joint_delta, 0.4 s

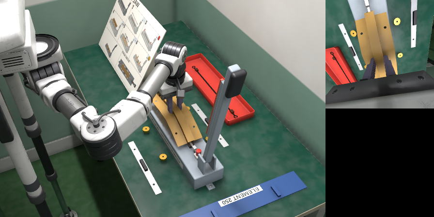R joints 75 93 -83 123 -83 94 -51, 631 -90 137, 0 1 -100, -99 -17 0, 24. Torso joints 575. Base. Camera 359 -1028 1055, 17 71 -69, 96 -27 -3

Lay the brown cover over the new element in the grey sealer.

R501487476504477487501492 B500500500
